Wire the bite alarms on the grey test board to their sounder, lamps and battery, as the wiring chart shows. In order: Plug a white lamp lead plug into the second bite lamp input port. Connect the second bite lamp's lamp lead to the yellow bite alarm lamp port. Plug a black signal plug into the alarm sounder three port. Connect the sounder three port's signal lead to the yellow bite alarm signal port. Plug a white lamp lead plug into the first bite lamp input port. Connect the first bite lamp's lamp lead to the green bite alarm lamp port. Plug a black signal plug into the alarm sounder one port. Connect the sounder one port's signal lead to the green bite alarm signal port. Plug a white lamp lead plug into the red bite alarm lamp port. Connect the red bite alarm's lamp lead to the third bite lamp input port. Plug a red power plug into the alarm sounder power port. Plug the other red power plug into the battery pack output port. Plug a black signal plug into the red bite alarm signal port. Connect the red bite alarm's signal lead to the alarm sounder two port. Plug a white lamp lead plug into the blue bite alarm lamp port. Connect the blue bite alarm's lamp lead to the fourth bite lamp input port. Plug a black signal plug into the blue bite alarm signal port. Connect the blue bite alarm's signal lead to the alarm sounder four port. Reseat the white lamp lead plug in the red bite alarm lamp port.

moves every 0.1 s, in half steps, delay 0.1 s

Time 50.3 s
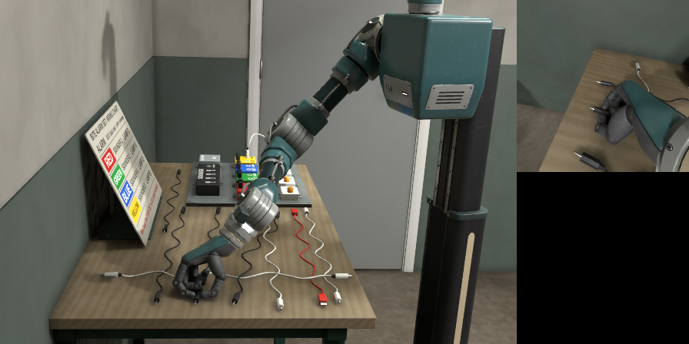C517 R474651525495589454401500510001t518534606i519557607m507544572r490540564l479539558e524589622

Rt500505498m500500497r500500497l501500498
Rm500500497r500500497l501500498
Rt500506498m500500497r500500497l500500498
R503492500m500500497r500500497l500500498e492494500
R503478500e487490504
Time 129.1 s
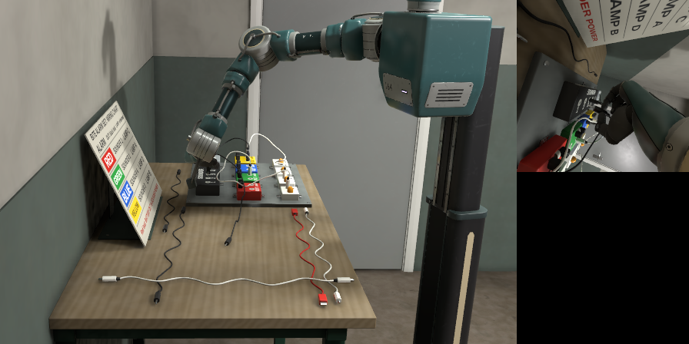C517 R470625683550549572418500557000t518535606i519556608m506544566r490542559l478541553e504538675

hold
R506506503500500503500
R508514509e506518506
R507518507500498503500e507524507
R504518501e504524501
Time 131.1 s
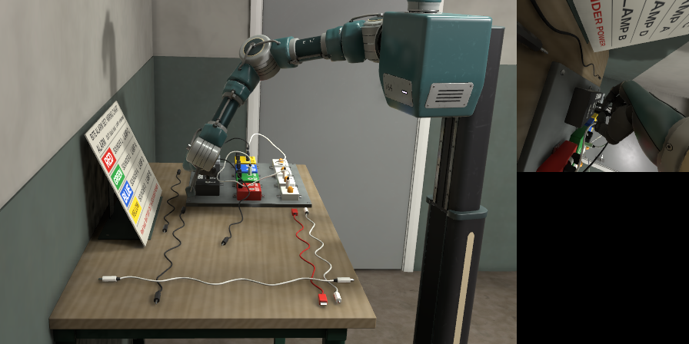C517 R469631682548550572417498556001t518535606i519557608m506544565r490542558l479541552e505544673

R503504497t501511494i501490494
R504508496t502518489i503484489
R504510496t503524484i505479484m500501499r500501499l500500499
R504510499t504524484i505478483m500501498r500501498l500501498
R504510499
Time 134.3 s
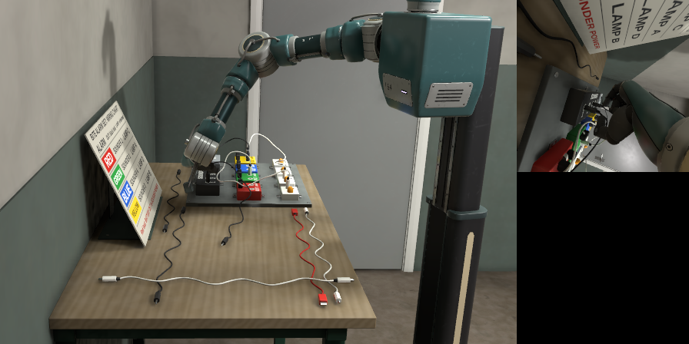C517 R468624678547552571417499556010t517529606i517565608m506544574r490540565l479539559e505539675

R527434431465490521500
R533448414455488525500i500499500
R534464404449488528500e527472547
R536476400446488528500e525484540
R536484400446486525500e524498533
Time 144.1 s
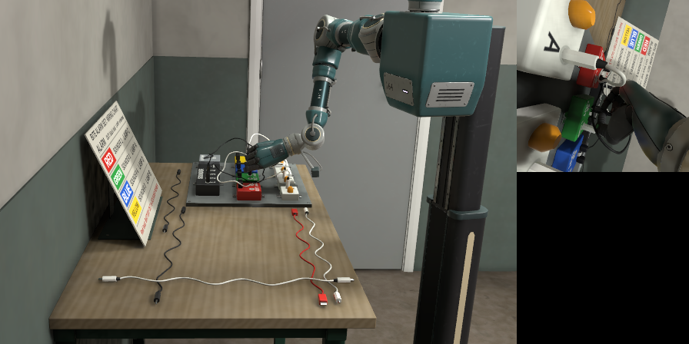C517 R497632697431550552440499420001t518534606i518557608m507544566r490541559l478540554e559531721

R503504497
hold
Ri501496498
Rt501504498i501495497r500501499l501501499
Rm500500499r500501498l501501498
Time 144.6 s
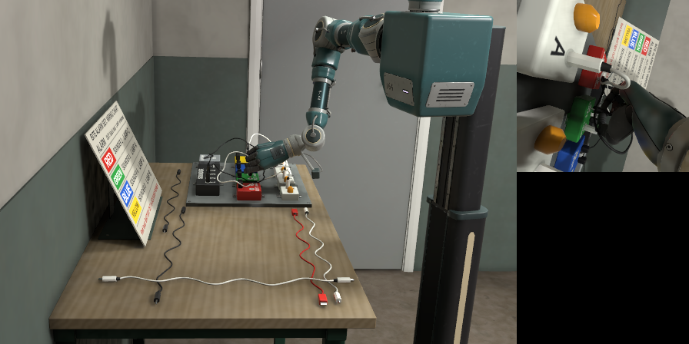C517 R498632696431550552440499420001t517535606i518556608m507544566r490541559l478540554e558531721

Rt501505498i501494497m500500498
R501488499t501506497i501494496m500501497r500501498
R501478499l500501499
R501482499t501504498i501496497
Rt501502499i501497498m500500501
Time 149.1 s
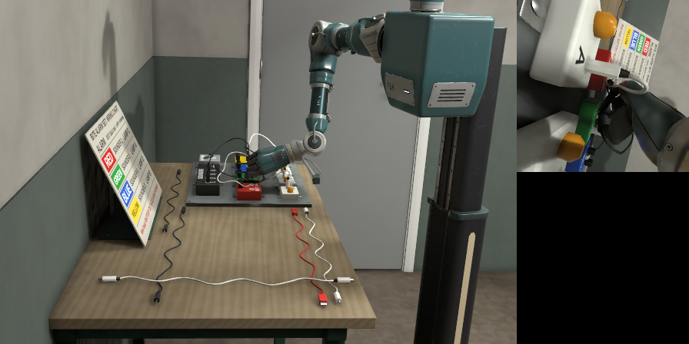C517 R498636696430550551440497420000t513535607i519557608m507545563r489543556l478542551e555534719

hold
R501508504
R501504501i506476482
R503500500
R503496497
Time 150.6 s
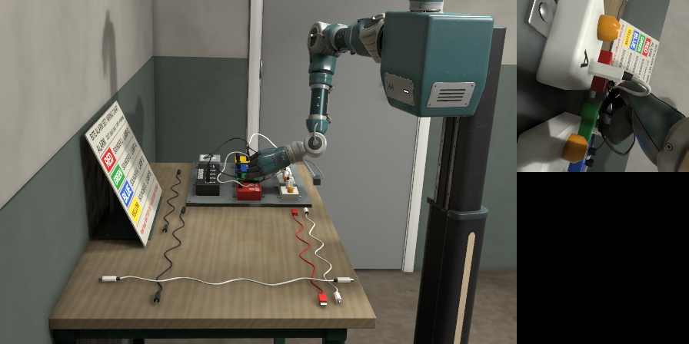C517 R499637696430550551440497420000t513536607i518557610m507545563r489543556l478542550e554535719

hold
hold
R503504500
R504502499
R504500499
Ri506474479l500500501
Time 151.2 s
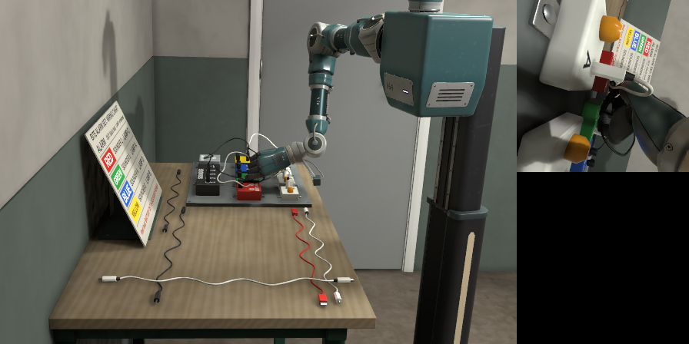C517 R499637696430550551440497420000t514536607i519557610m507545563r489543556l478542550e554535719

R503498497t506519488i504481485m500499503r500500502l501499502
Rt505506496i501496494m500498507r500499504l501499503
Rt504494500i499507498m500499507r501497507l501498507
Rt503492500i498509498m500500506r501498507l500499504
Rt502491501i499509500m500500506r500499505
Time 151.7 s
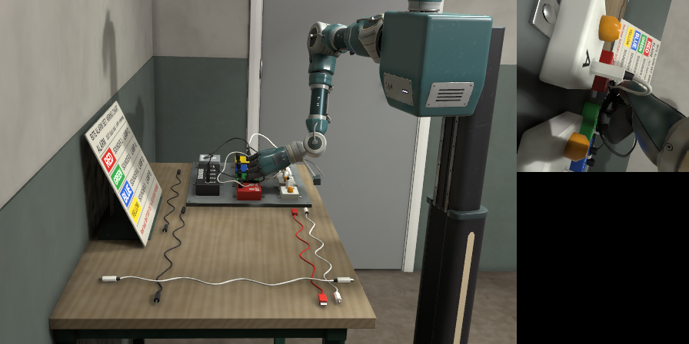C517 R499637696430550551440498420002t517534606i518560607m507543569r490541562l478540556e554535719

R503500497t500496500i499504500m500500502l500500502
Ri500500501m499500502r500500502
R501498499t500501499i500499500l501499503
R504492496t500505499i501496499m499500500r500500499l501499500
R509486494t500501500i500499500m500500501r499500500l501499501
R513482490r499500500
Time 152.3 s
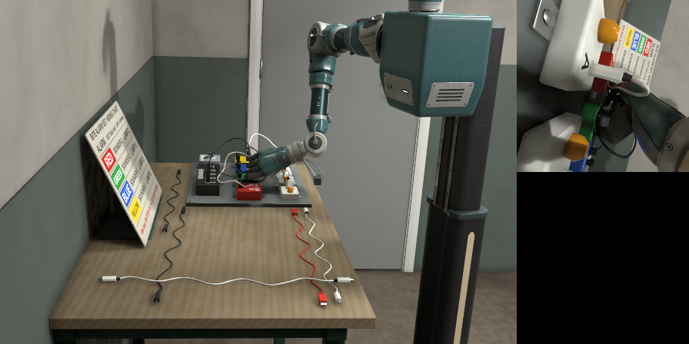C517 R499637696430550551440498420010t518529606i518565608m506543574r490540566l479539559e555534719

R514478489t499495500i499504500r500500501l500500501
R516472487t499490500i499509500
R518470487t498486502i498513500
R518478487t497484509i498516509
R517486489t498488510i499510509
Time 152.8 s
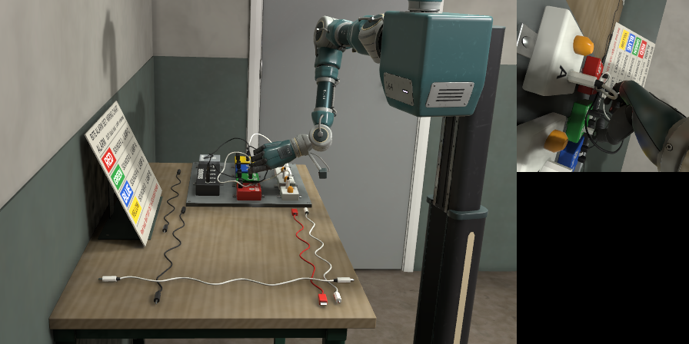C517 R503630693430550551440498420022t517521607i516573608m506543574r490540566l479539560e559530721

R514490489i499507507
R513492490
Ri500501501
R503498497
hold
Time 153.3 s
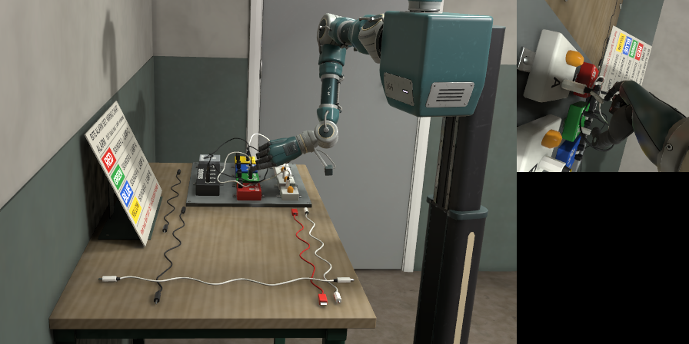C517 R506628691430550551440498420041t515509617i515585618m506543574r490540566l479539560e561529722

hold
hold
R500498497493504490500t501496505i500506507
R500498497485510479500t499491508i500511508
R501498499475514469500t501485506i500513505
R500498500468518462500t500486502i501513500e535458504
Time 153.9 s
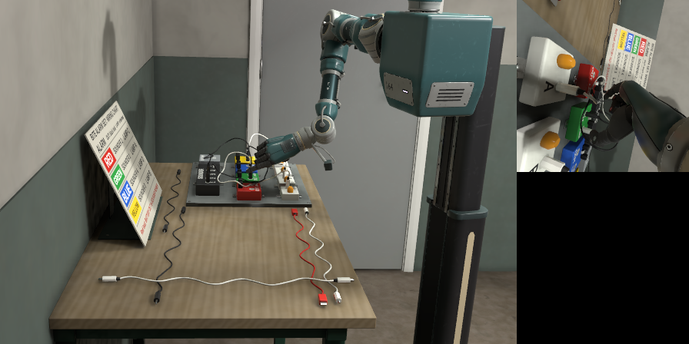C517 R507628691442565549434498425056t515499624i515597625m506543574r490540566l479539560e566524723

R500496500463520457500t502489499i500509498
R500498500461520457500t500494499
R499494499458520460500
R499492499458518463500
R501482499458518466500
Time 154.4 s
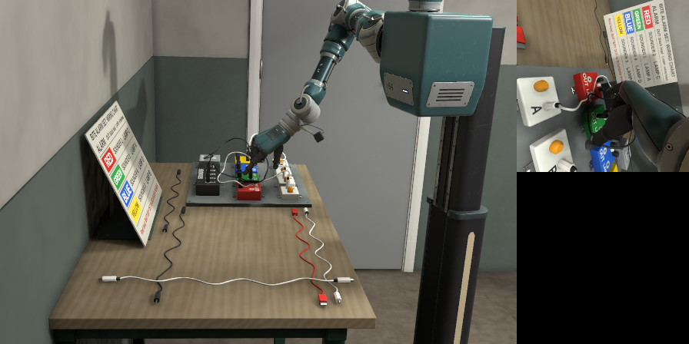C517 R508629690477593529422500438071t515488623i515606623m506543574r490540566l479539560e572517723

R501472499461518469500
R500460497476510482500
R500454497492502494500
R501470496
R500490497
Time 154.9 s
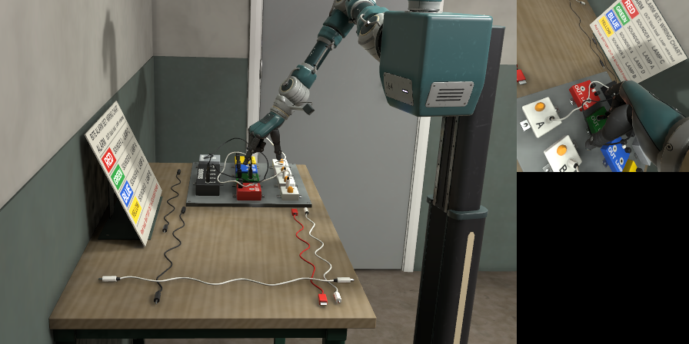C517 R508620690495600508416500446072t515488623i515606623m506543574r490540566l479539560e574507721

hold
hold
hold
hold
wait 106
R499494476503496503500t500506501i500492502
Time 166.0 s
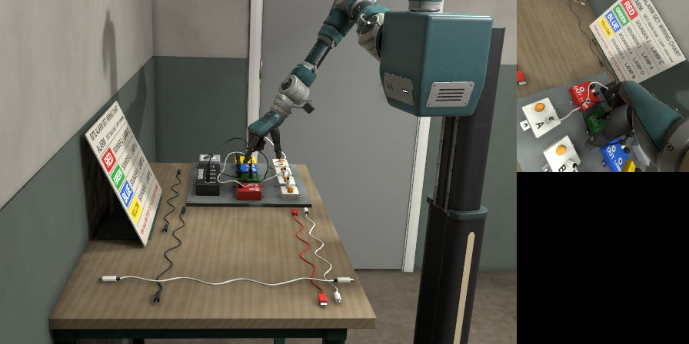C517 R508620690495600508416500445072t515488623i515606623m506543574r490540566l479539560e574506721

R493488450507492504500t500512501i500486502
R489484424508486506500t500514500i500483497
R488482402510482507500t500512496i500487493
R489482395508480509500t500511490i501489486
R492484395507480507500t500512484i501489486
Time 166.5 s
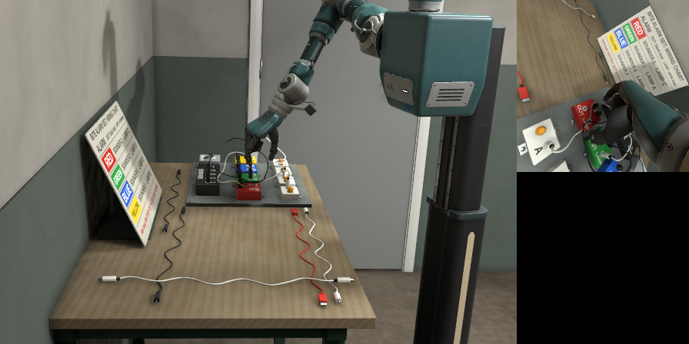C517 R505616672489598514423501436044t515505622i515585620m506543574r490540566l479539560e564504719

R493486394506480506500t500510486i501490490
R496488394504480507500t501512492i501490496
R495488398503480506500t501511497i501490499e477580506
R495490404501480504500t502511499i501495500
R496492411500482503500t501508500i501495500
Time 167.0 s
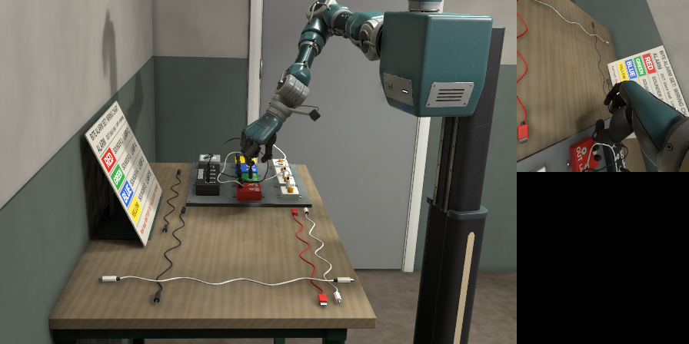C517 R503614644482597516437501422017t517523607i517568608m506543574r490540566l479539560e553518719

R498492412500482503500t500500499i501497499m500500499r500500499
R500494407500480503500t499495500i500499500m500501500r500500499
R505498397499478501500t500499500i500499500r500500499
R513500394499478499500t501503500m500500501r500500501
R523502395497478494500t501504500
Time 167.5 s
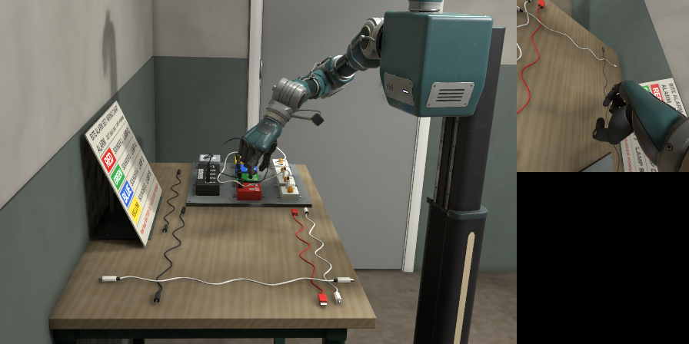C517 R504613616479597511454500411013t517527606i518565608m506544574r490540566l479539560e554569708

R533504400494478489500t500505498i500494498m500500499r500500499l500500499
R541504405493480482500t501513495i502486494m500500497r500500497l501500498
R546506407492480477500t500501500i500500501m501500500r500500499l501500500
R550510408490480476500t500497502m500500501r500500501l500500501
R551512410492480475500
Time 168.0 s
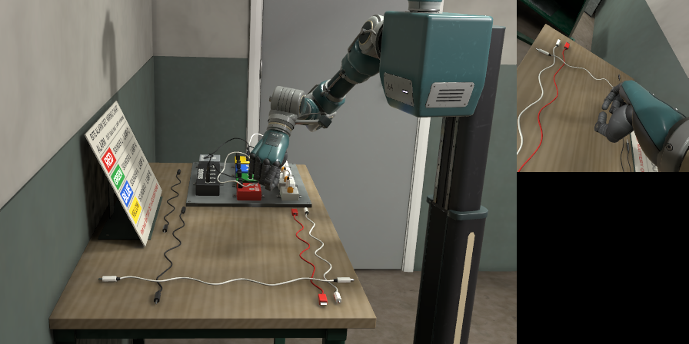C517 R515615589495600502472501404005t518532605i518561607m507543574r490540565l479539559e544587687

R554514413493480470500
R555516414493482467500
R557518415493482467500
R558520417496482467500
R560524418497482466500
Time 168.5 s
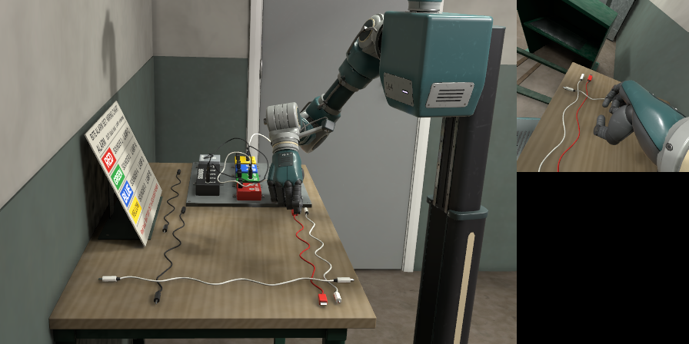C517 R530620565525597498490501400009t518530606i518564608m506544574r490540566l478539560e539596666

R557532421497482469500
R551546427499482473500
R540558441499486479500
R526564463499490487500
R513562482
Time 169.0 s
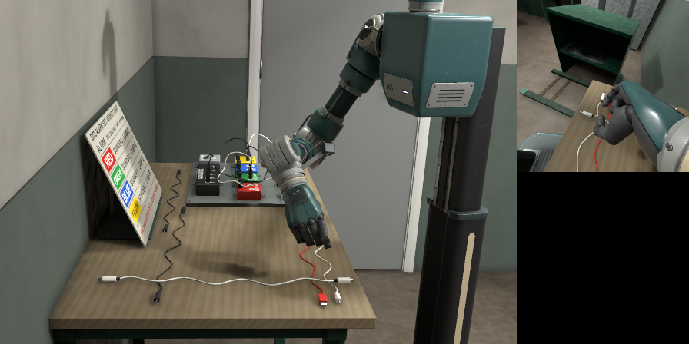C517 R543633549547588503505500400009t518530606i518564608m506544574r490540566l478539560e541601648

R504550493500498500500
R503534497
hold
hold
hold
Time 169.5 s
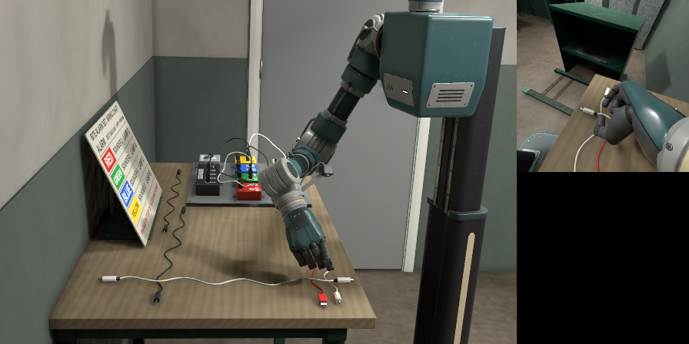C517 R543641548547588503506500400009t518530606i518564608m506544574r490540566l478539560e542602647

hold
hold
R514508497
R525516494
R531526494
R531532494
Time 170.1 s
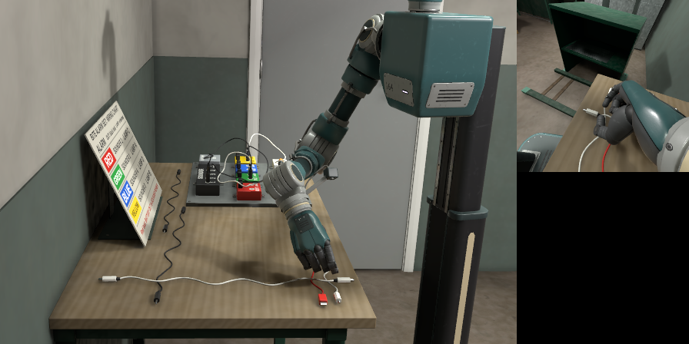C517 R546643547547588503506500400009t518530606i518564608m506544574r490540566l478539560e544603647

R523532497
R510528499
R504522499
R503514497
R503508500
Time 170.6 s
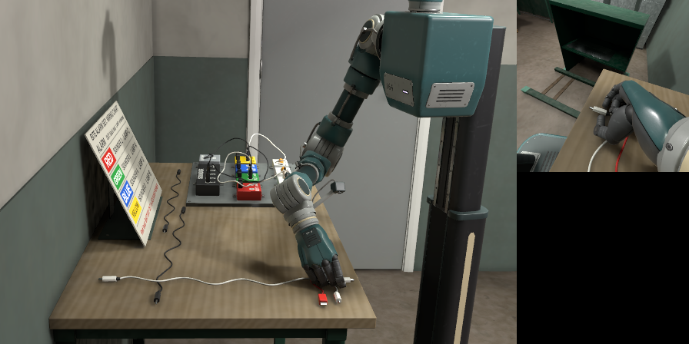C517 R550651547547588503506500400009t518530606i518563608m506544574r490540566l478539560e548605646

Ri500501500
hold
Rt500503501i500497500
Rt499505500i500495500
hold
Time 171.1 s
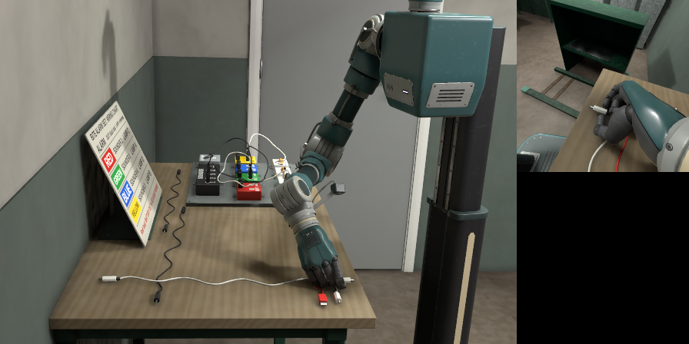C517 R550651547547588503506500400007t518531606i518563608m506544574r490540566l478539560e548605646

Rt499503500i500495500
Ri501495500
Rt500499500i501497500
Rt500500499i500497498l501500499
Rt500504498i500495497m500500497r500500498l501501498
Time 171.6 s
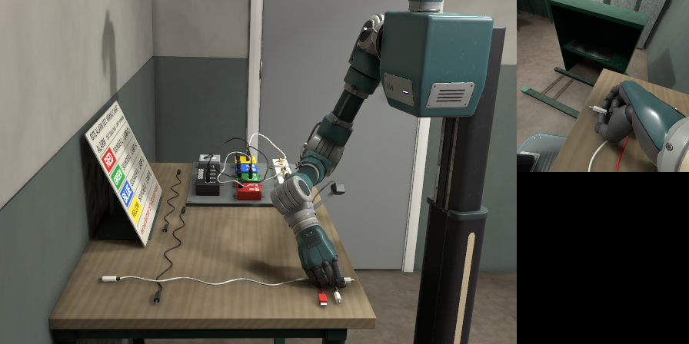C517 R550651547547588503506500400002t518534606i519557608m506543574r490540566l479539560e548605646

Rt500506498i501494497r500500497l501500497
Rm500500497r500500497l501500497
Rt500506498i501494498m500500497r500500497
Rm500500497r500500497l501500498
Rm500500497r500500497l500500498
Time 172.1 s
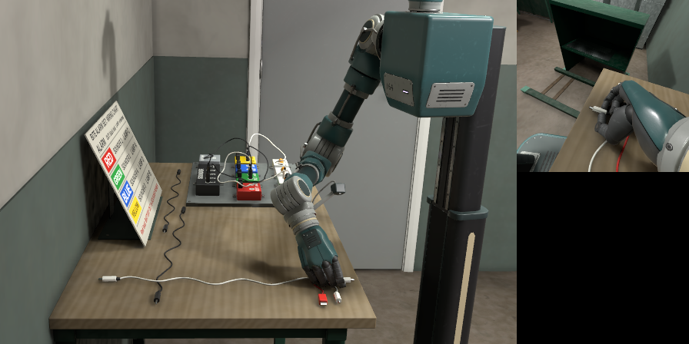C517 R550651547547588503506500400000t518535606i519556607m506544569r490540562l479539556e548605646

hold
R501500499i501494497m500500497r500501497l500500498
R500488500500500503500
R497470503499502504500m500500497r500501498l500501498
R496448504500506506500t501504498i501496498m500501498r500501498
R493432504501508507500t501503499i501497499r499501499l500501499
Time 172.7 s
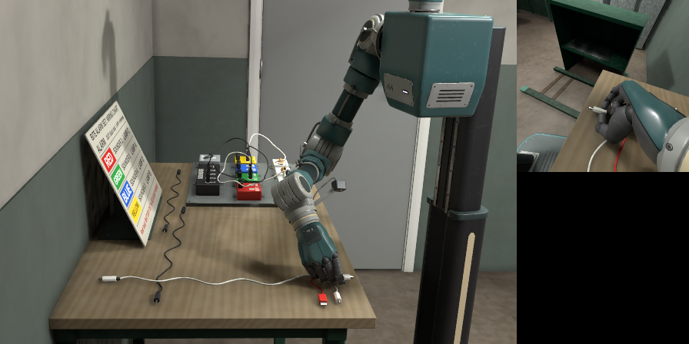C517 R550648547546589502505500400000t517535606i519556608m506544565r490541558l479540553e547605647

R491414506500512506500m500501501r499501500l500501500
R489400506500516503500i500496498e490494510
R489394506501520501500t500505498i500495497r500501500
R493394504500522500500m500500499
R493394504500524500500t500506497i501494497r500501499l500501499
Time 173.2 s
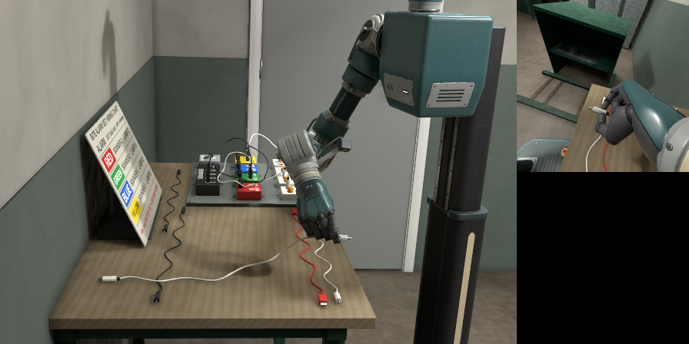C517 R546621549541591496490500401001t518534606i519556608m506545565r490542557l478541552e543602650

R493394504501526499500m500500498
R492394503500528497500t501506497r500501499
R493394501500530497500
R493394501501532499500e455476460
R492394500501532499500e424450466
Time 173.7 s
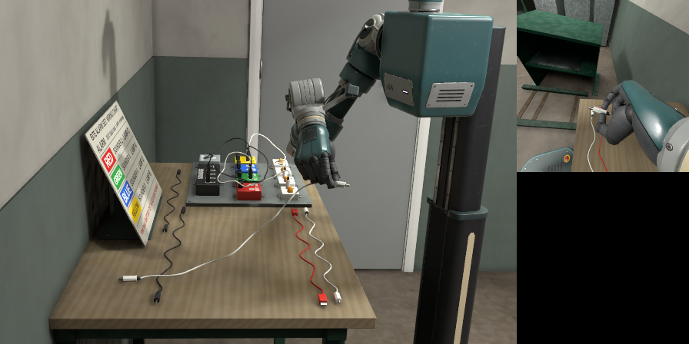C517 R543594549540590486466500406001t517535606i519556608m506545563r490543556l478542551e538600645

R489396497500534500500e403424473
R487396496499536499500e397406470
R484396493500540497500e401390466
R483398491500544497500e408374461
R479406490500552497500e422366464
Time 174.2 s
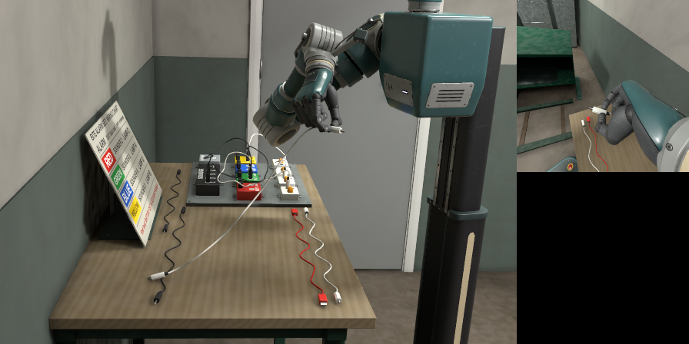C517 R538563548532590471433500426001t517535606i519556608m506545563r490543556l478542551e508571634

R476424493501558499500e438362469
R470460498501562501500e455376486
R466498508506562503500e469394500
R462526530511560503500e482410510
R460540548517560503500e484414521
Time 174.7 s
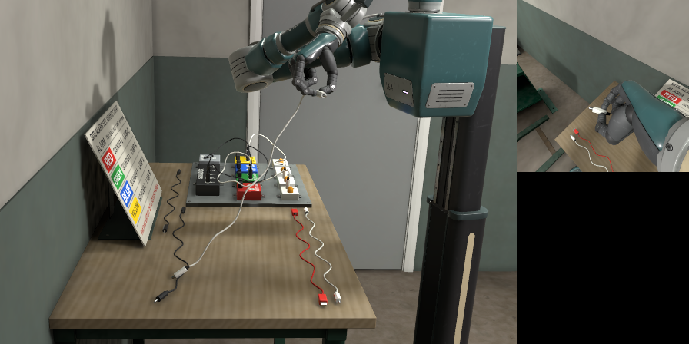C517 R529551548514591460405500467001t517535606i519556608m506545563r490543556l478542551e498544630

R459548563521556501500e490422530
R460550573524550502500e494428534
R463550579524544499500e497438545
R464548580524540496500e501448547
R464546583523536494500e504452555
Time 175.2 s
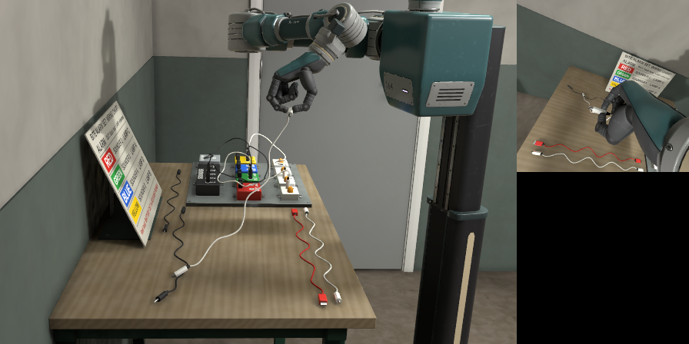C517 R517564566496597476401500517001t517535606i519556608m506545563r490543556l478542551e496524638

R466542585523532494500e508448557
R471540588521528493500e512442561
R473538589520526492500e520440557
R476538592520524492500e522442557
R478536592518522490500e524452555
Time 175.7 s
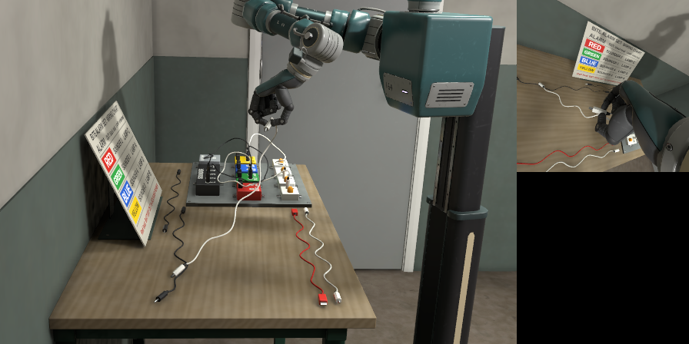C517 R508576592498600496411500545001t517535606i519556608m506545563r490543556l478542551e499509654

R483534593517520489500e522478562
R487536595517518489500e520506568
R491536596518516490500
R497534596517514489500
R504534595518512487500
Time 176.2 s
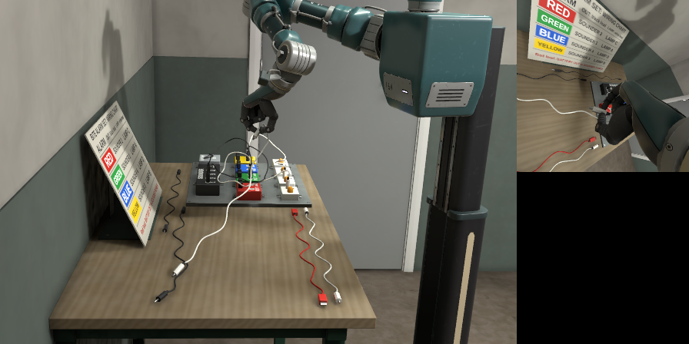C517 R504586619509599511421500561001t518535606i519556608m506545563r490543556l478542551e505506671

R510534595518510487500
R517534593520508486500
R522534593521504485500
R524534592526500480500
R521534592530496476500
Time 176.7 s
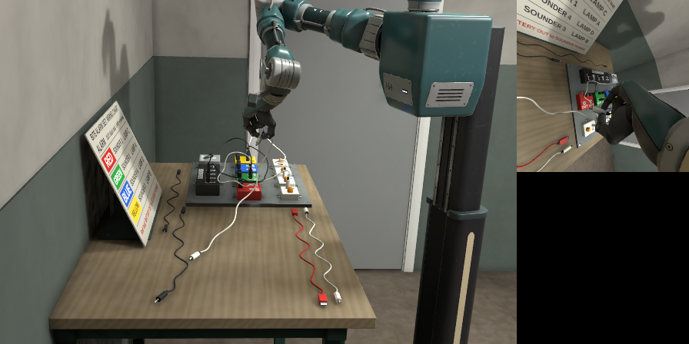C517 R507596646524593527426500567001t518535606i519556608m506545563r490543556l478542551e513513689

R508532585533492473500
R495530578535492470500
R481530569538490470500e482508479
R473536561538490473500e469510463
R469554554534492478500e472538469
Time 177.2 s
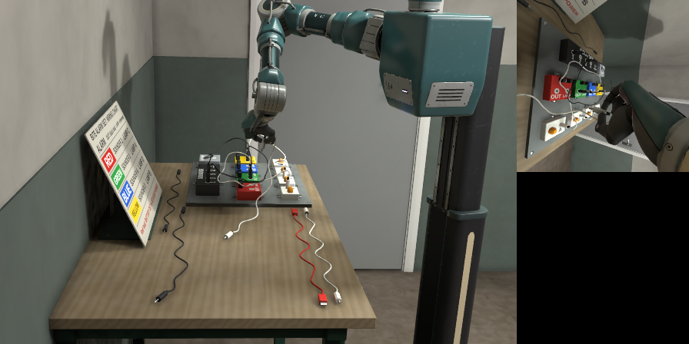C517 R509604671544571555422501563001t518535606i519556608m506545563r490543556l478542551e515517692

R472572548528494480500e476564473
R483576534518502487500
R493570516509506494500e490562482
R499554504501506499500e500552494
R501538501500506500500e499530493
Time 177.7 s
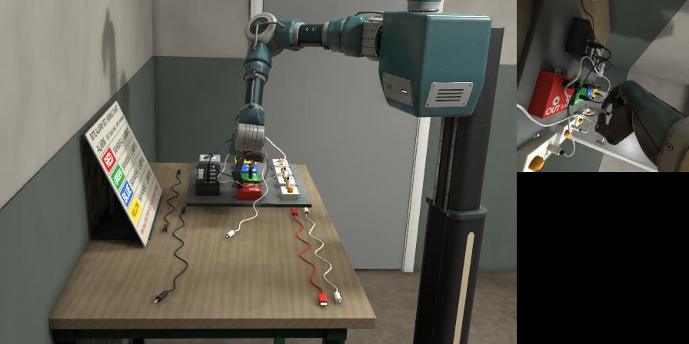C517 R502623683555548568422500562001t518535606i519556608m506545563r490543556l478542551e509535683

R501520499t501505498e497516492
Rt501503499i501496498
Rt501502499i501497498m500500502r500499501l501499501
R503498500m500499503r500499502
Rt500503499r500499502l501499502
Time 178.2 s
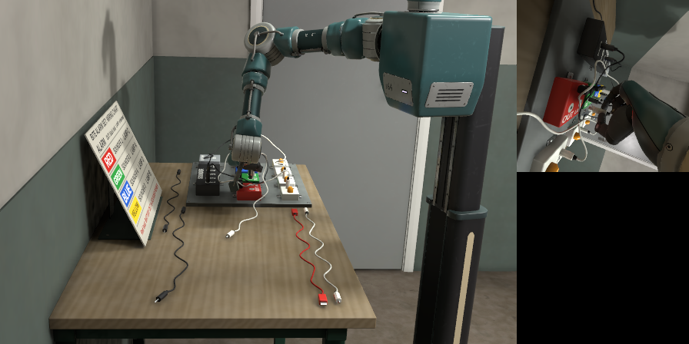C517 R502627683556549567423500564001t518534606i519556608m506545563r490543556l478542551e508536682

Rm500500502
hold
hold
R500506497501500507500
R499514496501500510500
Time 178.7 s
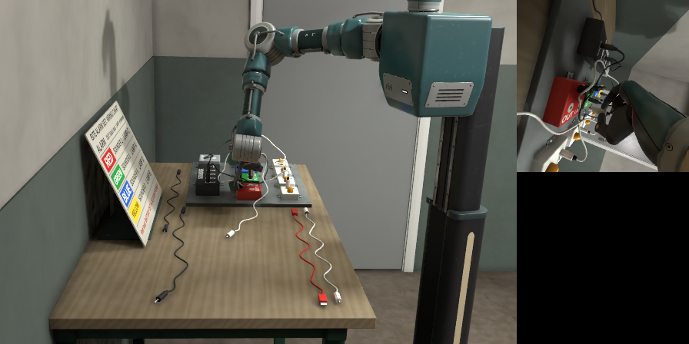C517 R502627683555549567423500564001t518534606i519556608m506544566r490542559l479541553e508537682

R500516497501500507500
R501516499
R504512499
R503508497
R501506499
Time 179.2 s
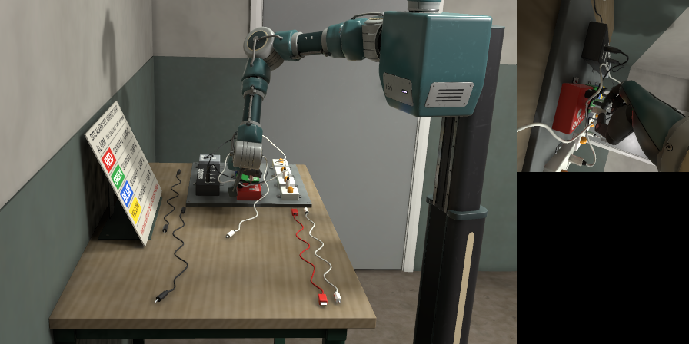C517 R502631683553551568423496564001t518534606i519556608m506544566r490542559l479541553e508540680

R501506499
R501504499
R501504496
Ri500496498
Rt501504499m500500499
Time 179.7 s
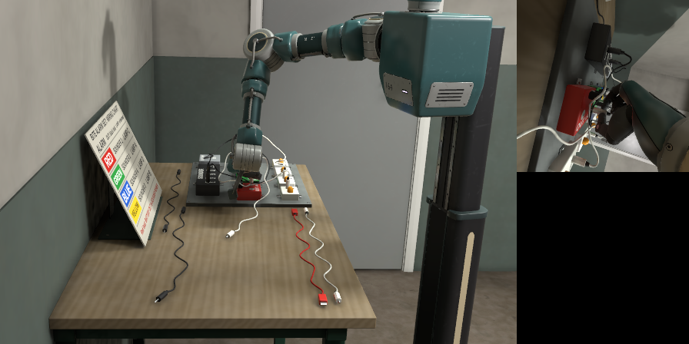C517 R502632682553551568423496564001t517534606i519556608m506544566r490542559l479541553e507541680

Rt502505498i501495497m500500498r500501499l500500499
Rr500501498l500501498
R501502499t502508496i502492495l500501499
R501504499t503516492i503485491r499500500
R503508497t504523485i505479484
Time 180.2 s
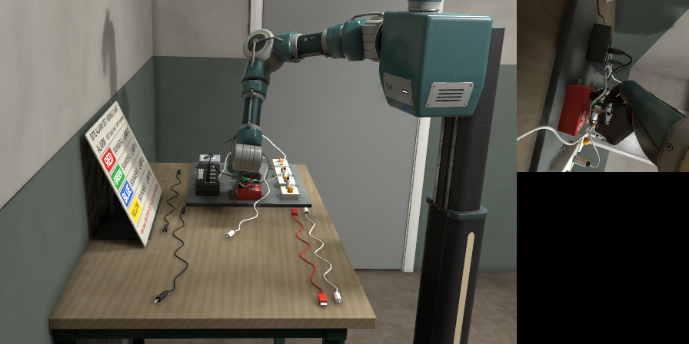C517 R501633682553551568423496564001t517535606i519556608m506544564r490543557l478542552e507541679

R504512496t504524484i505478483m500500499r500500499
R504514496l500500499
R506516497
R506516497i506477482m500501499
R506516497
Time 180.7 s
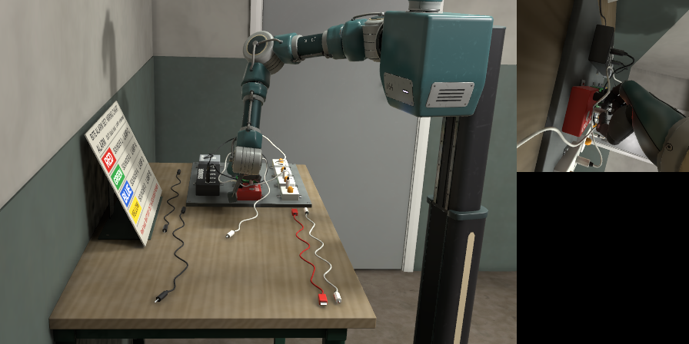C517 R502634682553551568423495564000t516536605i518557608m506544564r490543556l478542551e507542679

R506518497
R506516497
hold
hold
R507510499
R504506499
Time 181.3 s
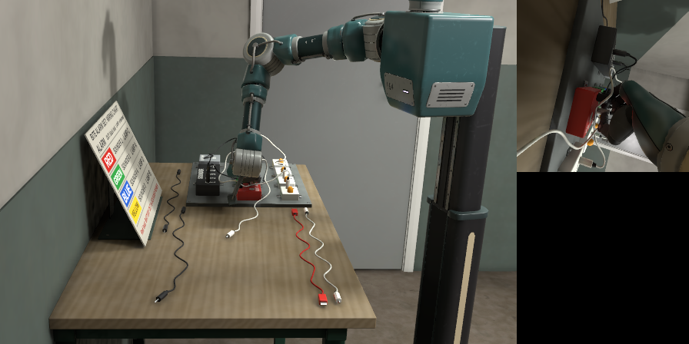C517 R501635682553551568423495564000t514537605i518557609m506545563r490543556l478542551e507543678

R504504499
R504500499
Rt506516490i504483487m500499502r500500502l500499501
Rt504504498i501496495m500498507r500499504l501497503
Rt503494501i499507498m500500508r500499506l501498507
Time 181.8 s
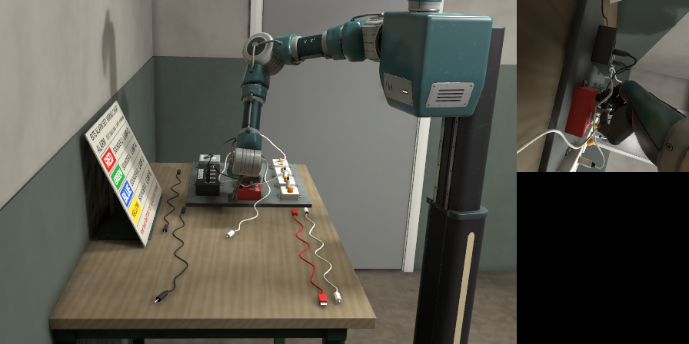C517 R501635682553551568423495564000t514536605i518557609m506545563r490543557l478541551e507543678

Rt503492502i499509499m500500509r500499504
Rt502491503i499509501r500499503
Rt500496501i499504501r500500503l500500502
Ri500500501r500500504
R501496499t500501499r500500504
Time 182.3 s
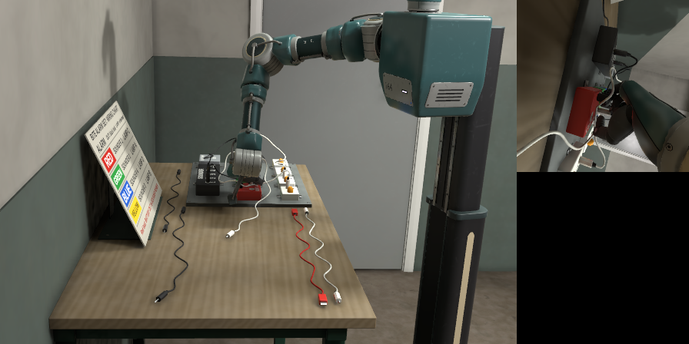C517 R502636682553551568423496564012t518528607i517567608m506544574r490541563l478539558e507543678

R496482493i500499500r500499504
R493466487
R494450489r500499500
R499438493496500501500r500500498
R501430496490500504500
